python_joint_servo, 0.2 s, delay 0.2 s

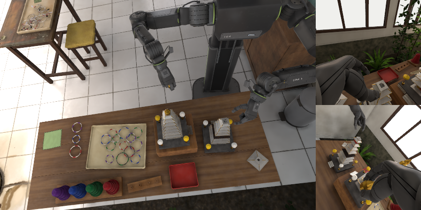R joints 132 104 -116 129 93 -71 -2, 383 -358 1175, 0 0 -100, 88 48 0, 18, tips 12 24 104, 20 54 105, 6 55 105, -9 36 47, -18 35 43. L joints 78 28 -81 106 44 -57 103, 550 -66 1151, 3 -64 -77, -100 -5 0, 29, tips 12 -11 105, 12 -67 106, 6 -37 62, -8 -34 55, -18 -33 50. Torso joints 846. Base. Camera 896 -281 2073, -41 -14 -90, -3 99 -14
right.servo_j([2.306, 1.823, -2.025, 2.248, 1.624, -1.231, -0.032])
right.gripper.move(0.018)
right.move_thumb(0.012, 0.024, 0.104)
right.move_index(0.020, 0.054, 0.105)
right.move_middle(0.006, 0.055, 0.105)
right.move_ring(-0.009, 0.036, 0.047)
right.move_little(-0.018, 0.035, 0.043)
left.servo_j([1.365, 0.486, -1.412, 1.851, 0.770, -0.999, 1.800])
left.gripper.move(0.029)
left.move_thumb(0.012, -0.011, 0.105)
left.move_index(0.012, -0.067, 0.106)
left.move_middle(0.006, -0.037, 0.062)
left.move_ring(-0.008, -0.034, 0.055)
left.move_little(-0.018, -0.033, 0.050)
torso.move(0.846)
base.move(0.000, 0.000, 0.000)

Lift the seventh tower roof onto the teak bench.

right.servo_j([2.208, 1.874, -1.921, 2.245, 1.632, -1.244, -0.056])
right.gripper.move(0.003)
right.move_thumb(0.013, 0.035, 0.101)
right.move_index(0.019, 0.048, 0.104)
right.move_middle(0.005, 0.049, 0.103)
right.move_ring(-0.009, 0.036, 0.046)
right.move_little(-0.018, 0.034, 0.043)
left.servo_j([1.365, 0.486, -1.412, 1.848, 0.771, -0.998, 1.799])
left.move_middle(0.006, -0.037, 0.061)
left.move_little(-0.018, -0.033, 0.049)
